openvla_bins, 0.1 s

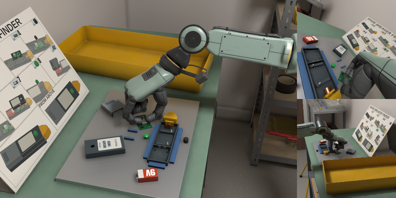R -17 64 943, -8 84 54, -96 9 -28, 1, tips 23 41 128, 25 69 131, 8 52 81, -13 49 72. Camera 600, 0 -83 -56

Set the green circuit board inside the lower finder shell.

129 123 123 128 129 129 0 127 129 127 128 128 128 128 129 127 128 128 127
